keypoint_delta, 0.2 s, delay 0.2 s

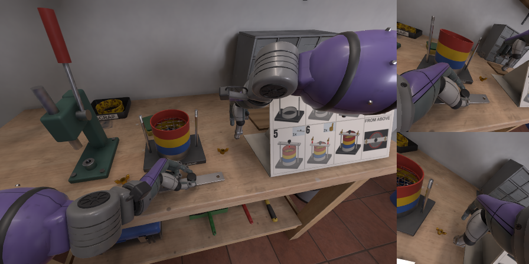R 109 279 366, 1 100 0, -4 0 100, 30, tips 15 13 125, 15 73 125, 6 43 74, -10 40 66. L -24 354 243, 79 57 22, 27 0 -96, 12, tips 15 -28 125, 15 -65 126, 6 -44 74, -10 -40 67. Base. Head -11 39. Camera 383, 0 63 78, 100 0 0

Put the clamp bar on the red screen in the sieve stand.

R500500500500500505500500496t500505500i499498500m500500500r500499500 L500499500497500512503500489t502477492i503522492m500500496r500500496 B500500500 E500500
